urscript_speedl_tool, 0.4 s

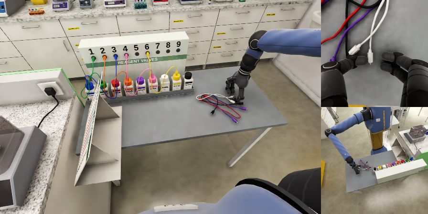R 454 703 679, 0 100 0, -14 0 99, 30, tips 0 -27 159, 15 25 160, -15 25 160. Base. Camera 1511, 0 77 64, 100 1 0

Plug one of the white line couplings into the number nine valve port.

speedl(in_tool([-0.003, 0.030, 0.008, 0.00, 0.00, 0.00]), a=5)
rq_move(204)
set_thumb([0.000, 0.000, 0.000])
set_index([0.000, 0.000, 0.000])
set_middle([0.000, 0.000, 0.000])
set_base([0.000, 0.000, 0.000])
